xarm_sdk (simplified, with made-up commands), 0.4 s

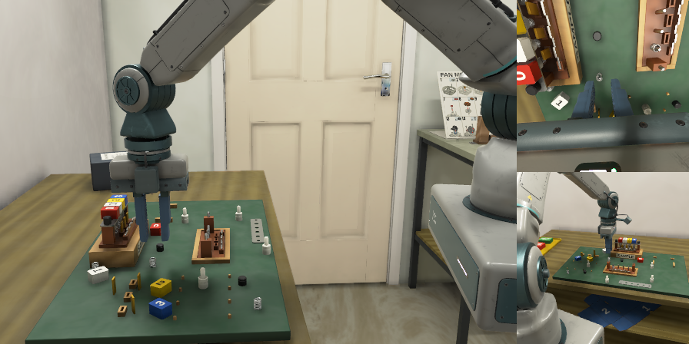R 619 83 71, -1 -1 -100, -98 -21 1, 22. Base. Camera 347 778 354, 15 -96 -25, -99 -15 0
arm.set_servo_cartesian([619.4, 82.9, 71.1, 179.5, -0.3, -77.7])
arm.set_gripper_position(167)
base.move(0.0, 0.0, 0.0)

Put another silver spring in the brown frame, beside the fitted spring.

arm.set_servo_cartesian([624.2, 87.1, 59.4, 179.7, -0.1, -77.8])
base.move(-0.2, 0.0, 0.0)
